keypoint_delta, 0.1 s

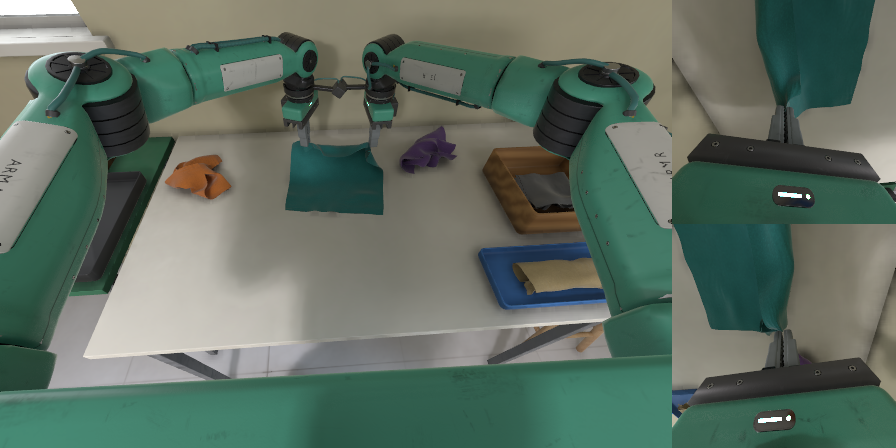R 100 467 627, -1 100 -1, -13 0 99, 2. L -82 462 623, 1 100 0, -31 1 -95, 3. Head -3 53. Camera 571, 0 80 60, 100 0 0

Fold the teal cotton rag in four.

R496505470502499488500501497 L496506473498499490504500497
